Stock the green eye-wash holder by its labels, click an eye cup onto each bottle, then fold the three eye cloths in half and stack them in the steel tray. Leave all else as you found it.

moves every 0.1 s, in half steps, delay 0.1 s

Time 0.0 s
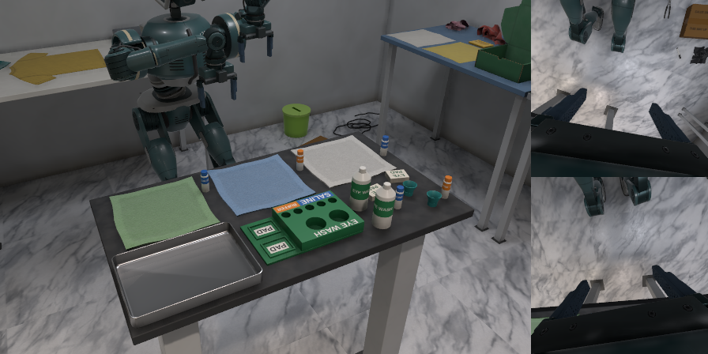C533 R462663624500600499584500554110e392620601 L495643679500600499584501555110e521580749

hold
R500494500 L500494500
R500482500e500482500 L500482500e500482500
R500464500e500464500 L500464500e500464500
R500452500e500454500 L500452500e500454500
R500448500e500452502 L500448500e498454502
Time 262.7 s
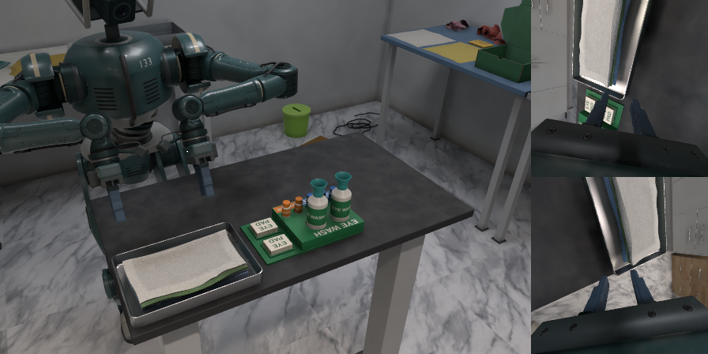C533 R416665469518590460538456419047e332618478 L464665492518590460462543582047e514617559

R477484554517500508540e498482500 L477484554517500506540e503484506
R477484556517500508540e498480502 L477486554517498506540e500480502
R477484554517500508540 L477484554517500506540e502488504
R477484554517500508500 L479484554519500508500e500490504
R477484556519500508500 L477486554519500508500e500492502
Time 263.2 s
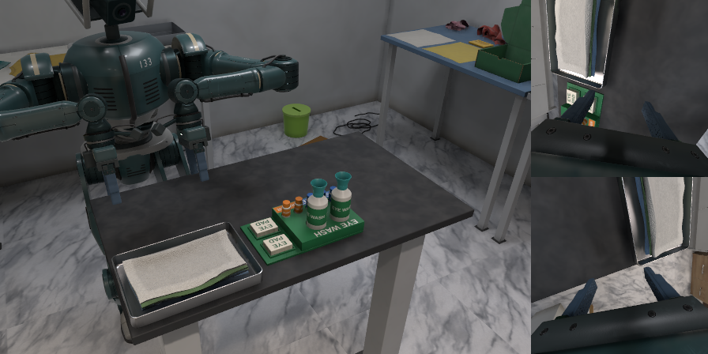C533 R410662483512596473541470413088e331615478 L458661506512596473459530587088e515614560

R477484554517500508500 L477486552517500508500
R482486542513500507500 L482488542513500507500
R487492531511498505500 L489492531510500503500
R494496517 L493494515506500501500
L496498504
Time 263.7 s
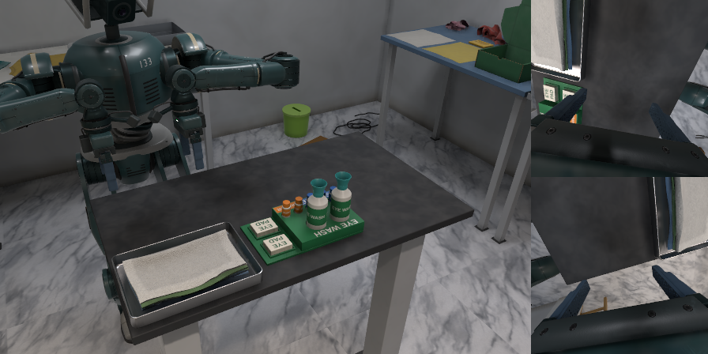C533 R405658495506599486542485411110e331613478 L453657518506599486458515590110e515612561

R500500500
hold
hold
R507502485502500500500
R515504468504500502500
R523508450506500501500
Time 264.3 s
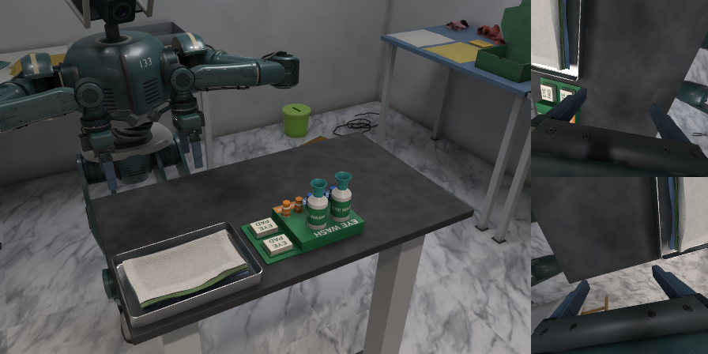C533 R405658495506599487542486411110e331613478 L453657519506599487458514590110e515612561

R530508437506498501500
R532508431506496503500
R534510430506496503500
R534510434504496502500
R535508444504492502500
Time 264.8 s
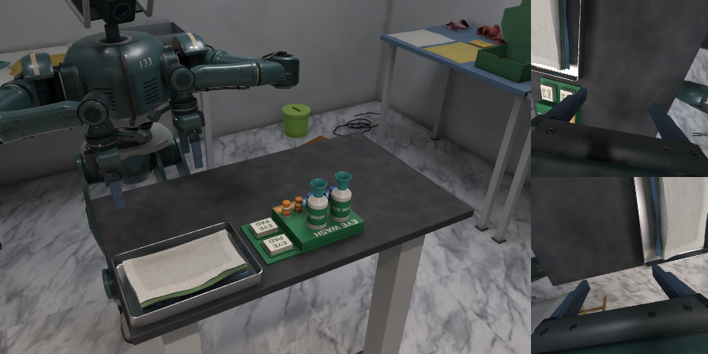C533 R413660478503600494544493411110e337615477 L453657518506599487458514590110e515612561

R531508463502480502500
R524508478500470500500
R523506486500466500500
R525506490500466500500
R527506491500466500500
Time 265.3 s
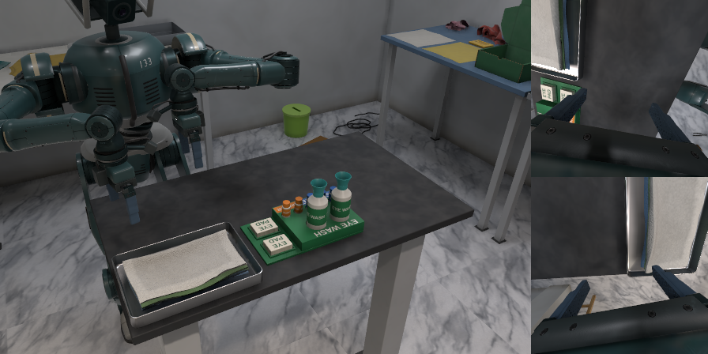C533 R420662469502600497562496421110e345616477 L453657518506599487458514590110e515612561

R525506490500466500500
R525506490500466500500
R525508490500466500500
R525506492500466500500
R525506490500466500500
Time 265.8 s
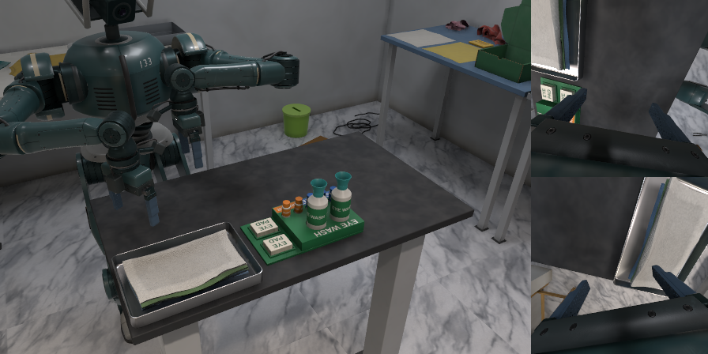C533 R428664466502600498585497448110e354617477 L453657518506599487458514590110e515612561

R525506490500466500500
R525506490500468502500
R525506492500468502500
R527506491500466500500
R525508490500466500500
